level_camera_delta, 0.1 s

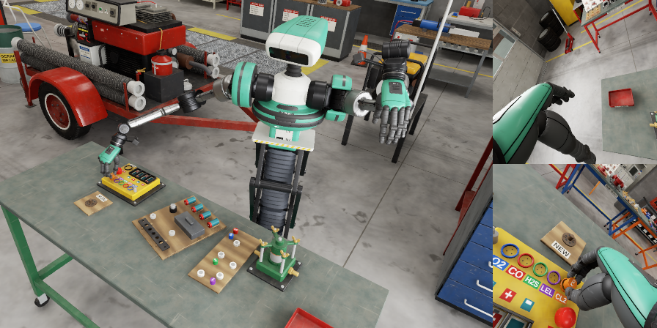R -554 1031 1402, -1 100 0, -55 -1 -83, 12, tips 15 34 124, 24 61 125, 6 60 125, -10 43 56, -22 42 51. L 412 460 915, 0 100 0, 8 0 100, 96, tips 15 12 123, 21 -106 124, 4 -106 125, -13 -107 122, -28 -104 102. Base. Camera 1103, 4 55 83, 100 -7 0

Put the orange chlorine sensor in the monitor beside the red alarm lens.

R500506500500500500488t502518494i498491497m500492496r500500500l500500500 L500500500 B500500500
